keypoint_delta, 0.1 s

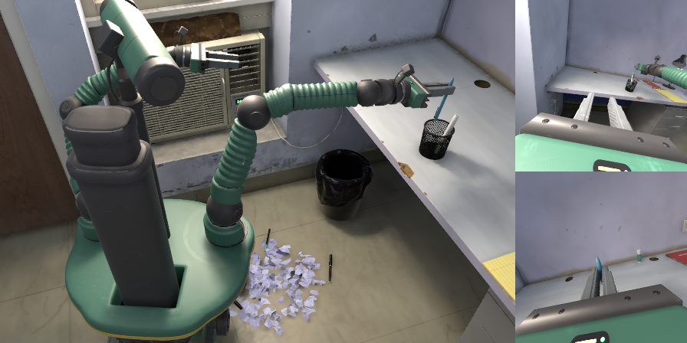R 536 728 1132, 95 13 27, 27 0 -96, 8. L -85 752 1347, 98 18 10, 10 0 -99, 32. Camera 1628, -1 68 74, 100 1 0

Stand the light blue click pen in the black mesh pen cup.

R507515494504497492499497507 L500500500500500500500500500
